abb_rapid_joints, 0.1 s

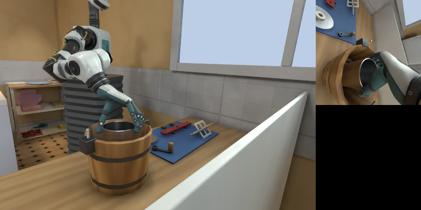R joints 27 54 68 64 -64 -56, 506 -621 164, 16 -30 -94, 87 49 0, 95, tips 11 -15 121, 21 95 125, 3 95 125, -13 90 123, -28 93 108. Torso joints 421. Base. Camera 746 -1074 366, -26 94 -23, 96 28 4
MoveAbsJ [26.5,53.7,67.7,63.9,-63.9,-56.3], vmax, fine, tool0;
g_MoveTo 95.4;
Set_thumb [10.6,-15.2,121.2];
Set_index [21.2,95.5,125.1];
Set_middle [3.4,95.1,124.8];
Set_ring [-13.5,89.5,123.0];
Set_little [-27.7,92.6,108.0];
Set_torso [420.9];
Set_base [0.0,0.0,0.0];

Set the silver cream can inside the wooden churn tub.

MoveAbsJ [26.1,53.1,67.4,64.3,-63.4,-56.4], vmax, fine, tool0;
g_MoveTo 80.5;
Set_thumb [7.7,-1.5,124.3];
Set_index [20.4,85.1,125.8];
Set_middle [3.8,86.4,124.7];
Set_ring [-12.3,80.2,122.8];
Set_little [-27.9,93.4,108.0];
Set_base [0.1,-0.1,0.0];
